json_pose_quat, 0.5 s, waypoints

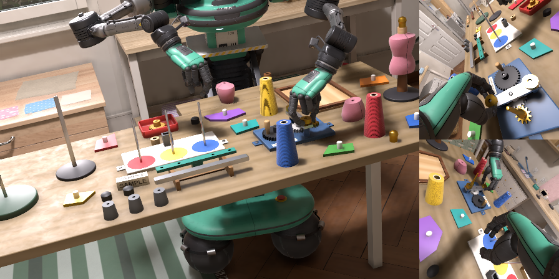R 517 -134 140, 0 0 -100, 71 71 -1, 30, tips 15 24 125, 24 69 125, 6 69 126, -10 40 66, -22 39 60. L 666 131 61, 0 -2 -100, -28 96 -2, 20, tips 15 -29 124, 24 -65 125, 6 -64 125, -10 -43 56, -22 -42 51. Camera 2001 -187 671, -91 4 -42, 11 98 -14
{"right": {"position": [0.517, -0.134, 0.140], "rotation": [0.001, -0.383, -0.924, 0.002], "gripper": 0.030, "thumb": [0.015, 0.024, 0.125], "index": [0.024, 0.069, 0.125], "middle": [0.006, 0.069, 0.126], "ring": [-0.010, 0.040, 0.066], "little": [-0.022, 0.039, 0.060]}, "left": {"position": [0.666, 0.131, 0.061], "rotation": [0.000, 0.141, -0.990, 0.009], "gripper": 0.020, "thumb": [0.015, -0.029, 0.124], "index": [0.024, -0.065, 0.125], "middle": [0.006, -0.064, 0.125], "ring": [-0.010, -0.043, 0.056], "little": [-0.022, -0.042, 0.051]}}

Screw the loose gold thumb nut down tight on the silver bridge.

{"right": {"position": [0.517, -0.135, 0.140], "thumb": [0.015, 0.024, 0.124], "little": [-0.021, 0.039, 0.060]}, "left": {"position": [0.664, 0.130, 0.063], "rotation": [0.004, 0.415, -0.910, 0.006], "gripper": 0.026, "thumb": [0.015, -0.026, 0.124], "index": [0.023, -0.068, 0.125], "middle": [0.006, -0.068, 0.125], "ring": [-0.010, -0.042, 0.056]}}
